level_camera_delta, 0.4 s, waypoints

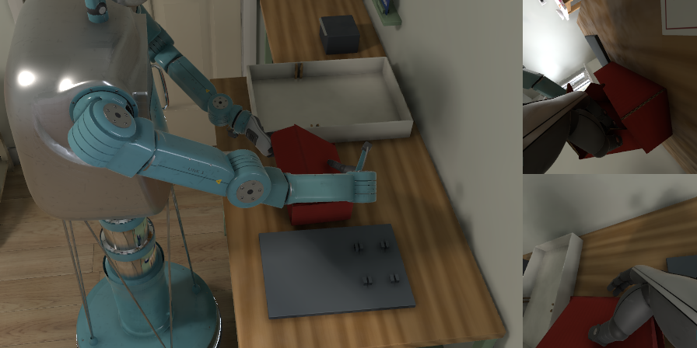R 221 1155 1094, -48 36 80, 71 69 11, 70, tips 15 4 124, 21 89 125, 4 89 125. L 104 1155 1184, 97 21 15, -15 -1 99, 0, tips 15 -31 124, 21 -44 123, 5 -44 123. Base. Camera 2049, 1 73 68, 100 -1 0

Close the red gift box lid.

R495506505500500500500t500499500i500500500m500500500 L500500500500500500501t501486496i499509496m500504498 B500500500
